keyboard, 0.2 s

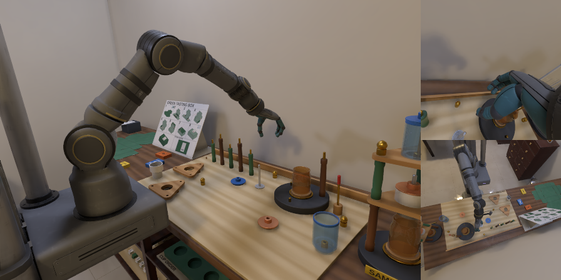R 193 274 906, 2 96 27, 100 -1 -2, 43, tips 13 11 105, 18 67 105, 4 67 105. Base. Camera 492, -2 30 95, 100 8 0

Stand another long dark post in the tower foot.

> a29 f4 w39 k3 q7 x1
